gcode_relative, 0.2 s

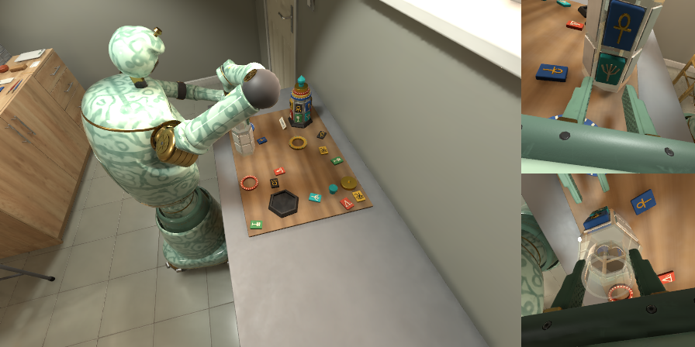R 377 -121 169, -1 0 -100, 89 -46 0, 51. L 404 -42 54, -33 -90 -28, -94 34 0, 38. Base. Camera 45 -826 787, 30 55 -78, 80 -59 -11

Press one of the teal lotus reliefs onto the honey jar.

T1 G91 G1 X-0.4 Y0.3 Z-1.3 A-0.1 B-0.2 C-0.3 S78.3
T2 G91 G1 X0.0 Y0.0 Z0.0 A0.0 B0.0 C0.0 S77.7
